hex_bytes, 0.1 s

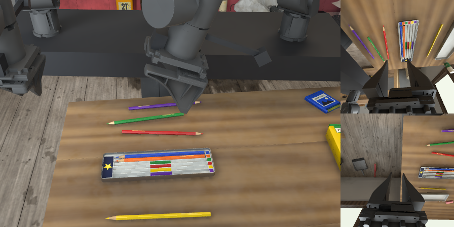R -248 352 502, -1 100 -1, 100 1 0, 28. L 26 370 498, -35 94 -1, 7 1 -100, 49. Camera 498, 0 63 78, 100 0 0

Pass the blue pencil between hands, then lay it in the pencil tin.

done
